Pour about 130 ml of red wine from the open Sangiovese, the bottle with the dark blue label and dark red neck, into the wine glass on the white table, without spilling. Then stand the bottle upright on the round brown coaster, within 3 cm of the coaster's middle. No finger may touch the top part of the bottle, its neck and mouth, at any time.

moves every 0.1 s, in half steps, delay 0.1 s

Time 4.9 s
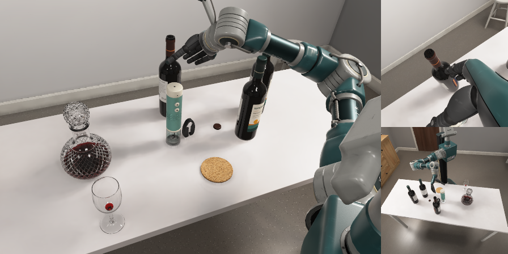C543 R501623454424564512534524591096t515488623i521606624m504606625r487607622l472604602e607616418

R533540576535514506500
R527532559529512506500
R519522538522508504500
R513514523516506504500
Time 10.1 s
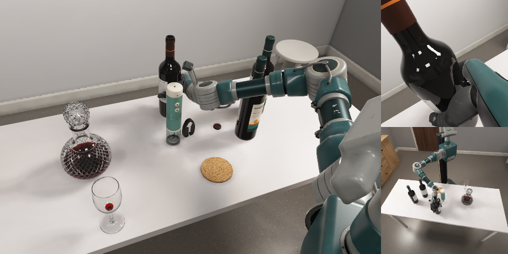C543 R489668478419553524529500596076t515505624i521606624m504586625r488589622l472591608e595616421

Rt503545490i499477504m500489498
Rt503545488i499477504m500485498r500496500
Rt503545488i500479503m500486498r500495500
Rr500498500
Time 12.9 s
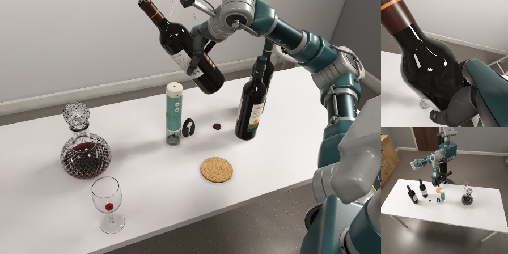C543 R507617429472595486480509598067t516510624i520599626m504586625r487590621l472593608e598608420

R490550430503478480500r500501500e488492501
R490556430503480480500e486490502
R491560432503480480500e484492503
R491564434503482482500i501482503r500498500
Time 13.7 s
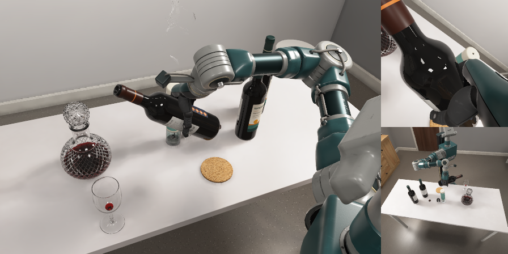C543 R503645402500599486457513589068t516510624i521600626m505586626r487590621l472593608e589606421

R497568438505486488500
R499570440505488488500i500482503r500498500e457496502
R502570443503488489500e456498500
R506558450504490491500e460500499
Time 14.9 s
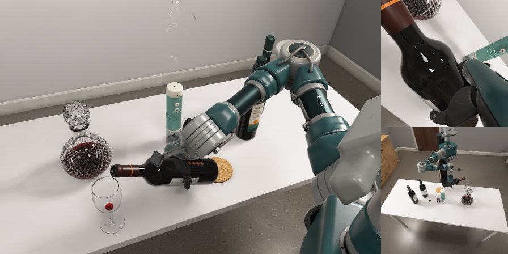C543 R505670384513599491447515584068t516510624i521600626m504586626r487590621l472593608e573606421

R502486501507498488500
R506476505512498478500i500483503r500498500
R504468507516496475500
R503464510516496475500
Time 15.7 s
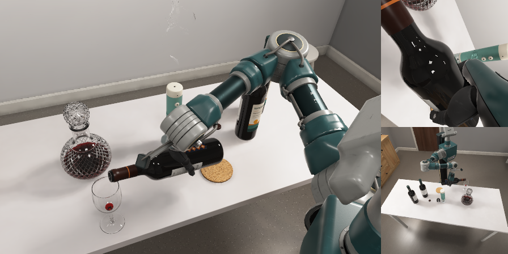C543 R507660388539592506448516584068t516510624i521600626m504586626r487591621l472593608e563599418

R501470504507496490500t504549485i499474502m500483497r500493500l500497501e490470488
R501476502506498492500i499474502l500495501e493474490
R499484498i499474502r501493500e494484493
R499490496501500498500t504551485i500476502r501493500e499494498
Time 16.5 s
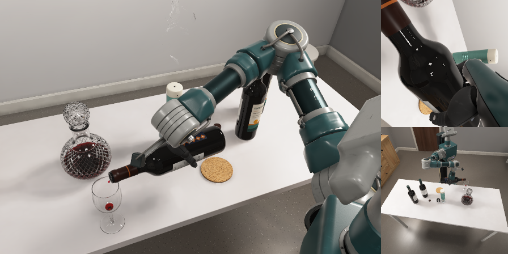C543 R507655389546588512447517583067t516507624i521596627m504583626r488586622l472588609e559592415

hold
R499496498501500502500
hold
hold
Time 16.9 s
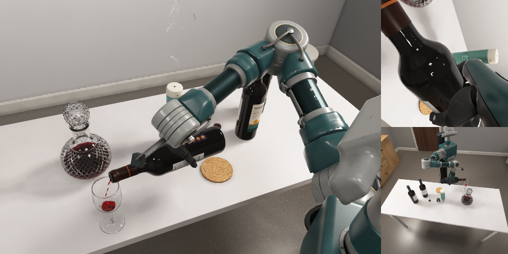C543 R507655389546588512447516583067t516507624i521596627m505583626r488586622l472588609e559592415

hold
hold
hold
R501492498e503492497
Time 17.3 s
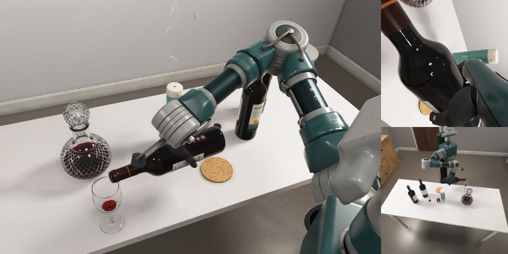C543 R507655389546588512447516583067t516507624i521596627m505583626r488586622l472588609e560593415

R501490498501500498500e500484494
R501488496e498482492
R499488496501500498500e495482491
R499490498501500498500e496488493
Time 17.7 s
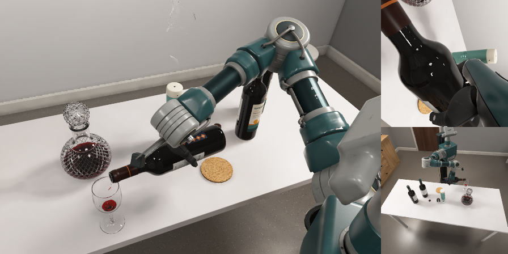C543 R507654389547587512448516584067t516507624i521596627m505583626r488586622l472588609e559590414

R501490498503500497500
hold
hold
hold
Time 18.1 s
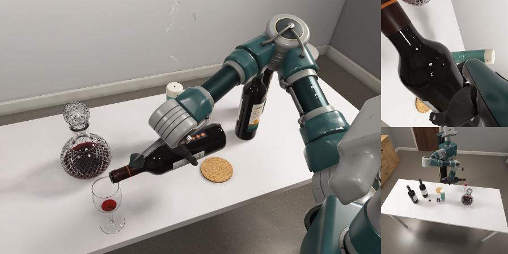C543 R508653389549586514448516584067t516507624i521596627m505583626r488586622l472588609e558588413

hold
hold
hold
R499492498
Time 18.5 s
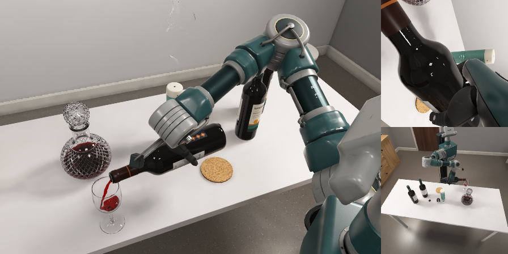C543 R508653389549586514448516584067t516507624i521596627m505583626r488586622l472588609e558588413

R499492498500500500500
R499490496
R501490496501500498500
hold
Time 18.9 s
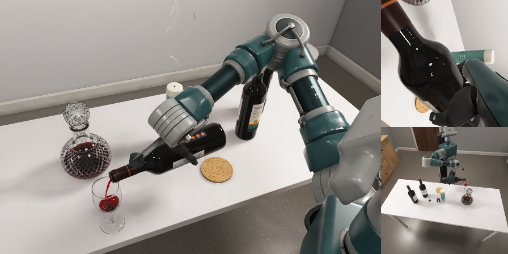C543 R507653389549586514448516584067t516507624i521596627m505583626r488586622l472588609e558588413

R501492498
hold
hold
hold
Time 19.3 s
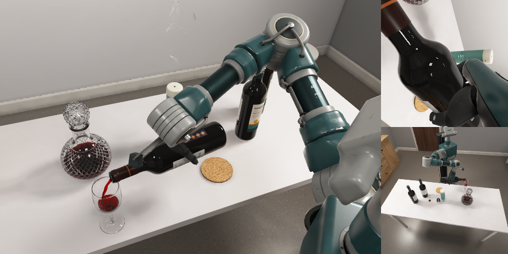C543 R508652389550585514448516584067t516507624i521596627m504583626r488586622l472588609e558587413

hold
hold
R499494496502500499500
hold
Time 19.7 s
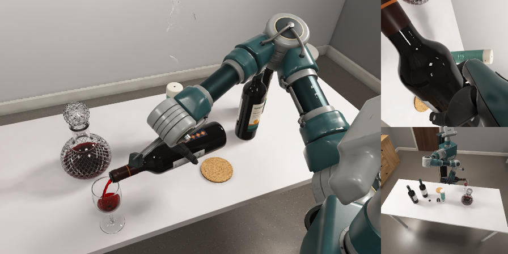C543 R508652389550585514448516584067t516507624i521596627m505583626r488586622l472588609e558587413

R499492496
R501492498
R501492498500500500500
hold
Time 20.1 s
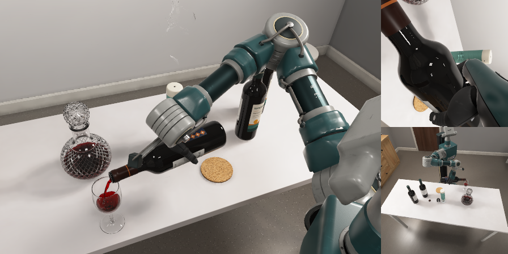C543 R508652389551585515448516584067t516507624i521596627m504583626r488586622l472588609e557587413

hold
hold
hold
hold
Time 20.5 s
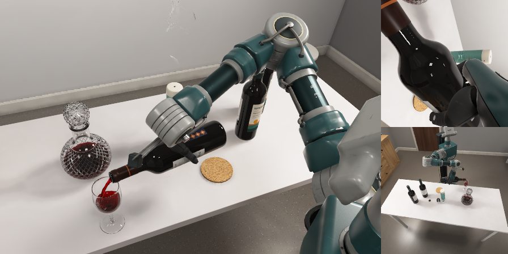C543 R508652389551585515448516584067t516507624i521596627m505583626r488586622l472588609e557587413

hold
R499494496500500500500
R499492496
hold
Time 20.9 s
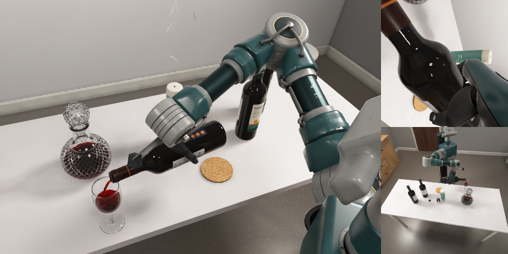C543 R507652389551585515448516584067t516507624i521596627m504583626r488586622l472588609e557587413

R501494498
R501494498502500499500
hold
hold
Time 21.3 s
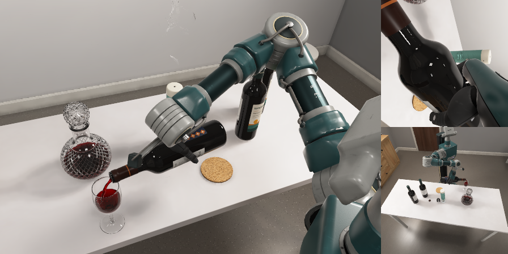C543 R508651389552584516448516584067t516507624i521596627m504583626r488586622l472588609e557587413

hold
hold
hold
hold
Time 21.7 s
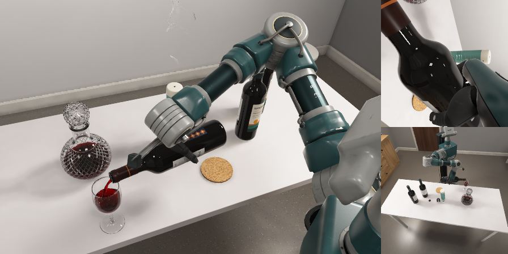C543 R508651389552584516448516584067t516507624i521596627m504583626r488586622l472588609e557587412

hold
hold
hold
hold
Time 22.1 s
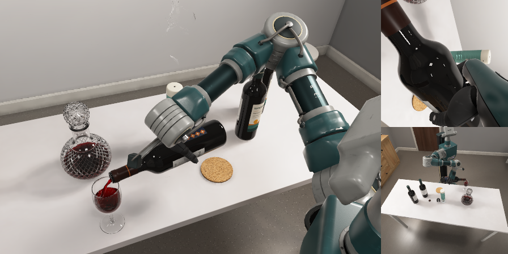C543 R508651389552584516448516584067t516507624i521596627m504583626r488586622l472588609e557587412

R501492498500500500500
hold
hold
Ri499477501r500494500
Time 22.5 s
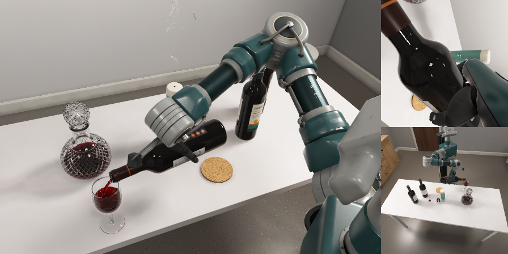C543 R508651389552584516449516584067t516507624i521595627m504583626r488586622l472588609e557587412

hold
hold
hold
hold
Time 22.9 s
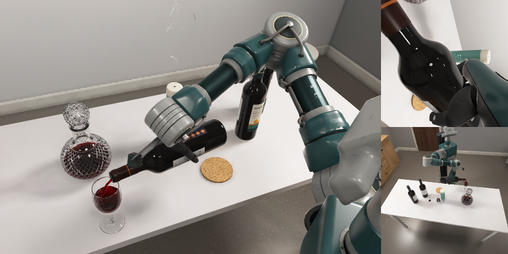C543 R508651389552584516449516584067t516507624i521595627m504583626r487586622l472588609e557587412

hold
hold
hold
hold
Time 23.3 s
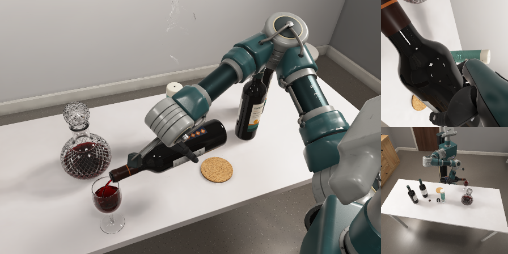C543 R508651389552584516449516584067t516507624i521595627m504583626r487586622l472588609e557587412

hold
hold
hold
hold
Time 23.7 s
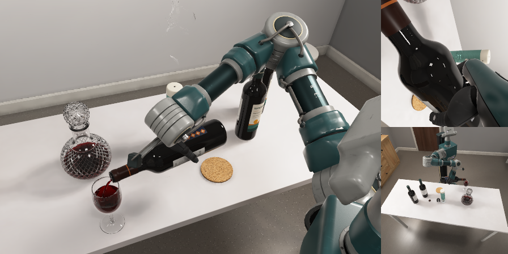C543 R508651389552584516449516584067t516507624i521595627m504583626r487586622l472588609e557587412

hold
hold
hold
hold
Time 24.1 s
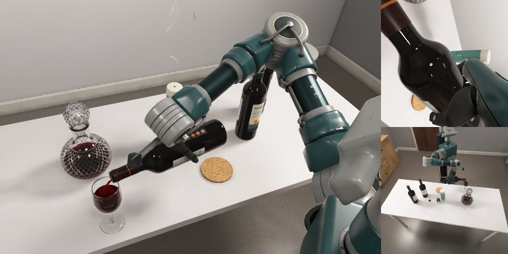C543 R508651389552584516449516584067t516507624i521595627m504583626r487586622l472588609e557587412

hold
hold
hold
hold
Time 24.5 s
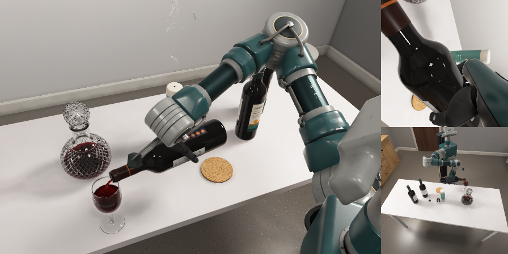C543 R508651389552584516449516584067t516507624i521595627m504583626r487586622l472588609e557587412

R499496496
R499498496499500502500
R498504494497500505500
R496512495495500510500
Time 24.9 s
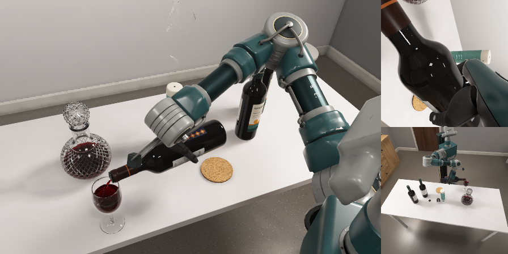C543 R507651389551584515448516584067t516507624i521595627m504583626r487586622l472588609e557587412

R494522493490500515500
R494530493487500520500
R493536492486500523500
R493538492484500525500
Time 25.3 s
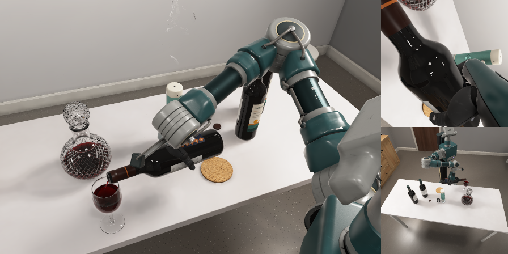C543 R505659388540592508446516583067t516507624i521595627m504583626r487586622l472588609e561592416

R493536492484500525500
R496526493487500520500
R496514495492502515500
R499504496
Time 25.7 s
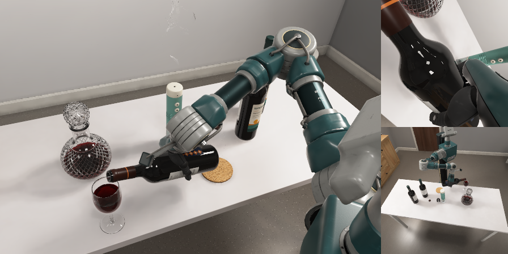C543 R504665387527596499444516581067t515507624i521595627m505583626r487586622l472588609e567597418

R499498496499500502500
hold
hold
Rt503552485i500478501
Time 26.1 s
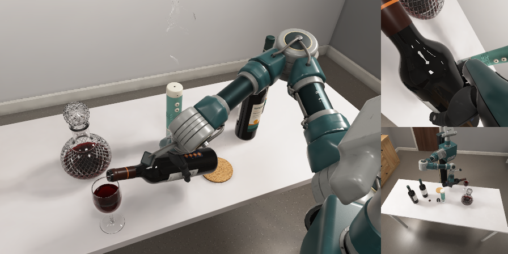C543 R503666386525597498444516581067t515507624i521595627m505583626r487586622l472588609e568598419

R501494498502500499500
hold
hold
hold
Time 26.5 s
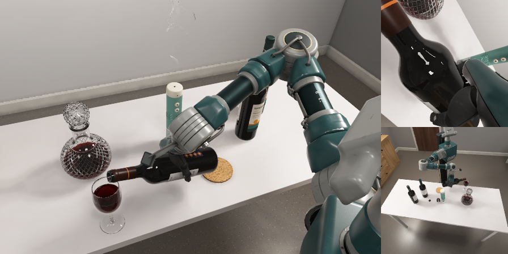C543 R504666386525597499444516581067t514507624i521595627m505583626r487586622l472588609e568598419

hold
hold
hold
hold
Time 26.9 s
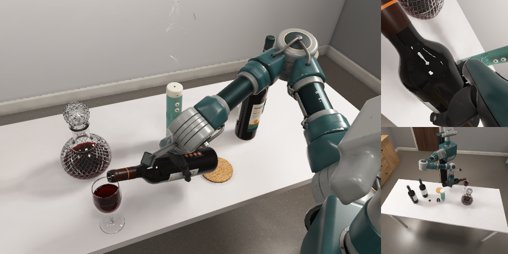C543 R504666386525597499444516581067t514507624i521595627m505583626r487586622l472588609e568598419

hold
Rt506552485i499478501
hold
hold
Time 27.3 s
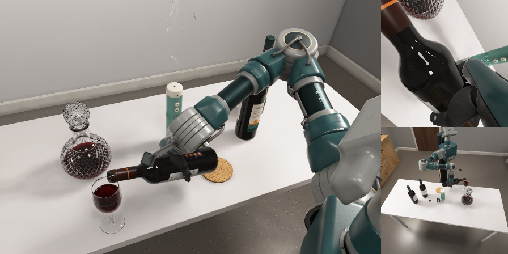C543 R504666386525597499444516581067t515507624i521595627m505583626r487586622l472588609e568598419

hold
hold
hold
R499502498496500507500
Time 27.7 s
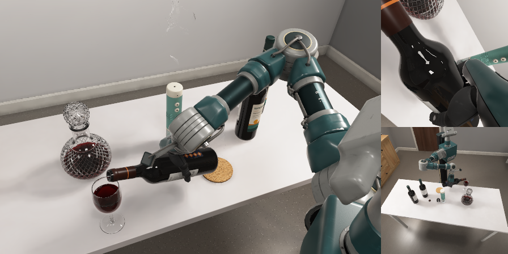C543 R504666386525597499444516581067t515507624i521595627m505583626r487586622l472588609e568598419

R496508499490500515500
R483506505486500523500
R465494510483502528500e544518508
R451482512482502530500e539514505
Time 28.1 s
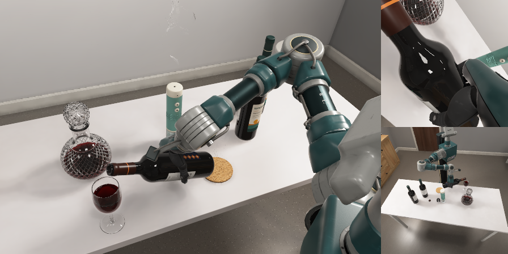C543 R500668387513599491442515580067t515507624i520595627m505583626r487586622l472588609e573602420

R446474509480502533500e532516503
R449472504480502533500e530520504
R458476500480502533500e532520503
R466482499481502535500e540522503
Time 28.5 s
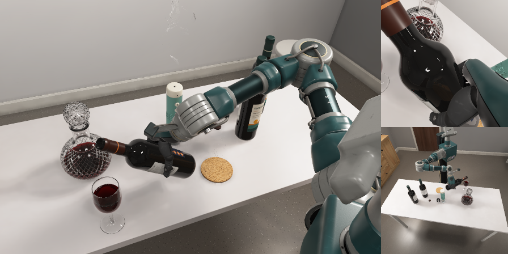C543 R489664388490597477440513579067t515507624i520595627m505583626r487586622l472588609e580605421

R473486502481502535500
R482492503480502533500
R487494506480502533500
R492496509481504535500t505552485i501478501
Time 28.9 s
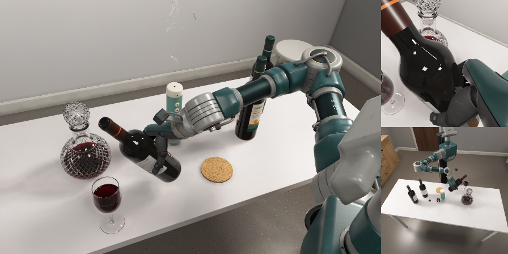C543 R483662389467587464438509578067t515507624i520595627m504583626r487586622l472588609e588610422

R500498513481504535500
R509500518481504535500
R517500524480504533500
R529502529480504533500
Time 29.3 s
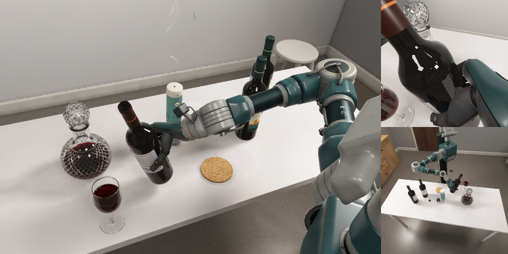C543 R482662392446570454438505579067t514507624i522595627m504583626r487586622l472588609e599616420

R542502536482506532500t507552485i499479500
R564502542488508524500
R584498544492510517500
R597496540496510507500i500490501m500483496r501492499
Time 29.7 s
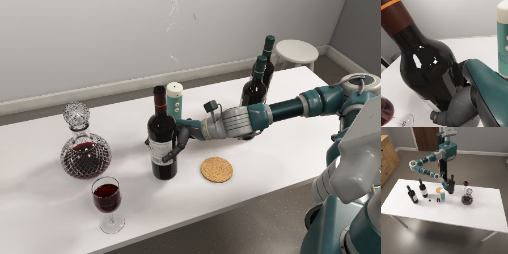C543 R491663401432553450441501581060t515510624i520586627m504585626r487588622l472588609e617622414

R604492534499510502500
R605492526500510500500
R604492520502508499500t505548486i501486501r501491500
R593496511502506499500
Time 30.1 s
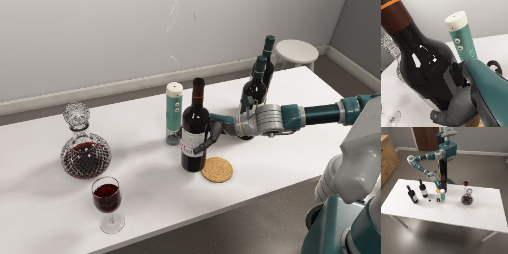C543 R513662408426550454448501585062t515510624i520590627m504585626r487588621l472588609e638620400

R576500505500506500500
R556508500499504498500
R539512497499502498500
R522514496
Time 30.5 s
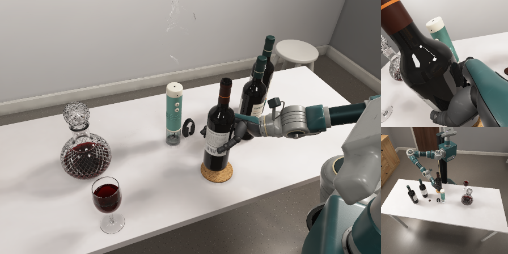C543 R528663410425551457451501587062t515510624i521589628m504585626r487588621l472588609e647607389

R510512497
hold
hold
hold
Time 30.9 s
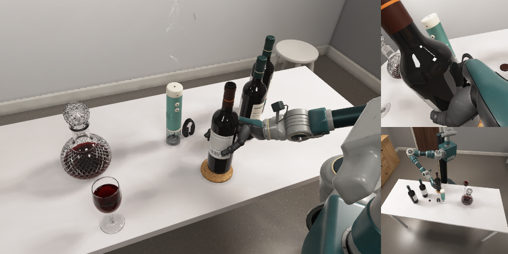C543 R530665410425550457451501587062t515510624i521589628m504585626r487588621l472588609e648606388

hold
hold
hold
R499498498
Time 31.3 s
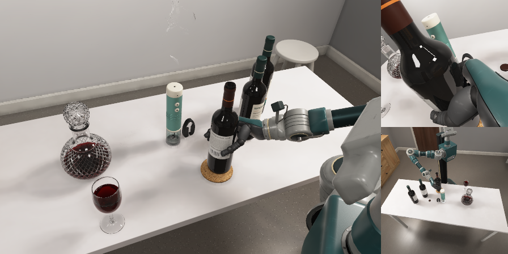C543 R530665410425550457451501587062t515510624i521589628m504585626r487588621l472588609e648606388

hold
hold
hold
R499500496
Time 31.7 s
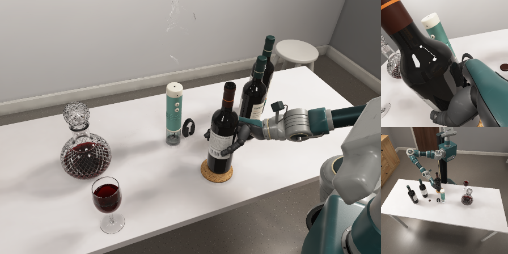C543 R530665410425550457451501587062t515510624i521589628m504585626r487588621l472588609e648606388

R500504494
R502506493501500502500
R503508495
R501508498
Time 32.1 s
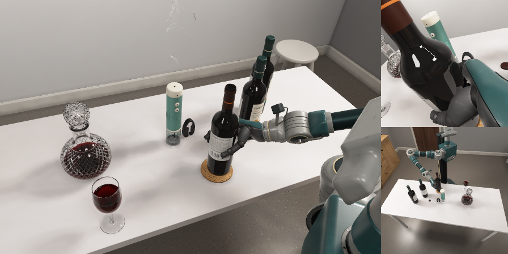C543 R530666409424549457451501587062t515510624i521589628m504585626r487588621l472588609e649608387

R499510498
R499512498
R499496498
hold
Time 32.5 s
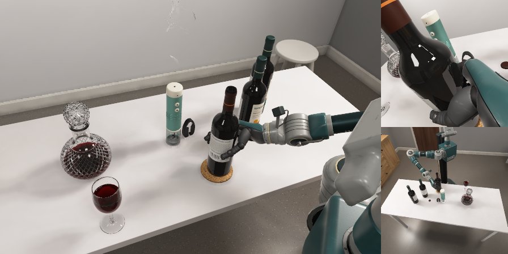C543 R530667409424549457451500587062t516510624i522589628m505584626r488588621l472588609e649610387

R498496499
hold
hold
hold
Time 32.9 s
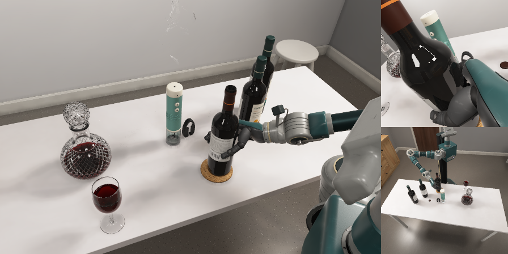C543 R530667409425550457451501587062t516510624i521589628m504584626r488588621l472588609e649609387

R499500496t502526497i500494501m500491499r500496500
Rt501500500i500499500m500499500r500499500
Rt500499500i500501500m500501500r500501500l500501500
Rt501500500m500502500r500502500l500502500
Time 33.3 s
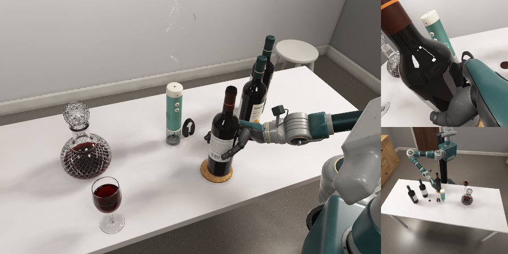C543 R530667409424549457451500587065t515507624i521589627m504585626r487588621l472588609e649609387

Rt501500500i500502501m500502500r500503500
Rt501499500i500502500m500503500r500503500l500503499
Rt500491500i500509499m500509500r500508500l500507498
Rt500483500i500511497m500513500r500512500l500510496
